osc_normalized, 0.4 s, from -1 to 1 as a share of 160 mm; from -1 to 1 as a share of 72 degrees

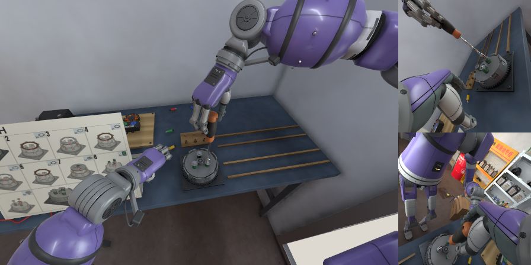R 399 -123 267, 1 -1 -100, -45 89 -1, 44, tips 15 17 124, 24 76 126, 7 76 125, -10 41 66. L 409 47 95, 41 -3 -91, -59 75 -29, 70, tips 15 -4 125, 21 -89 125, 4 -89 125, -12 -90 122. Base. Camera 133 -20 538, 65 -17 -74, -25 -97 0

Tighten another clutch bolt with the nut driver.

[-0.007, -0.004, 0.006, 0.000, 0.000, 0.000, 0.25, -0.001, 0.036, 0.000, -0.006, -0.036, 0.000, 0.001, -0.036, 0.000, 0.000, 0.000, 0.000, 0.000, 0.000, 0.000, 0.000, 0.000, 0.000, -0.46, 0.000, 0.000, 0.000, 0.000, 0.000, 0.000, 0.000, 0.000, 0.000, 0.000, 0.000, 0.000, 0.000, 0.000, 0.000]
